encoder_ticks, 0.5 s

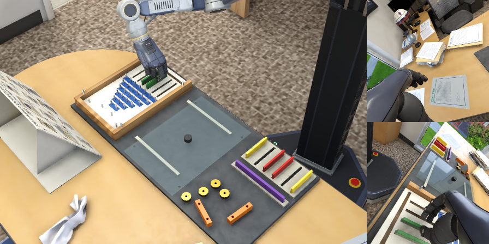R joints 98 50 -67 73 78 -105 -102, 292 -492 71, -3 -6 -100, 29 95 -6, 11, tips 15 34 124, 24 59 125, 7 60 125, -10 41 59, -22 41 53. L joints 74 82 -32 115 83 -115 29, 371 333 414, 0 0 -100, -100 0 0, 96, tips 15 12 123, 21 -106 124, 4 -106 125, -13 -107 122, -28 -104 102. Torso joints 555. Base. Camera 1179 297 1189, -52 -40 -76, -58 82 -4
3167,2619,1282,2879,2934,848,883,11,15,34,124,24,59,125,7,60,125,-10,41,59,-22,41,53,2887,2978,1680,3358,2993,736,2375,96,15,12,123,21,-106,124,4,-106,125,-13,-107,122,-28,-104,102,555,0,0,2048

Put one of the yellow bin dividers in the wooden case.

3191,2561,1251,3092,2944,830,1063,12,15,33,124,24,60,125,7,61,125,-10,40,66,-21,39,60,2886,2980,1681,3356,2994,736,2375,96,15,12,123,21,-106,124,4,-106,125,-13,-107,122,-28,-104,102,554,0,0,2048
